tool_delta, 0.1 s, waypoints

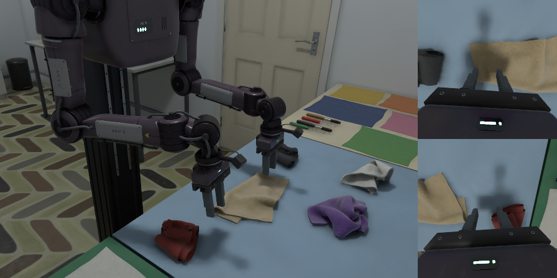R 28 547 707, 14 98 -11, -51 -2 -86, 43. L 213 589 974, 5 100 -5, -56 -1 -83, 42. Base. Camera 1425, 1 45 90, 100 -2 0

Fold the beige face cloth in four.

R488513504500500502497 L506508490500502498502 B500500500
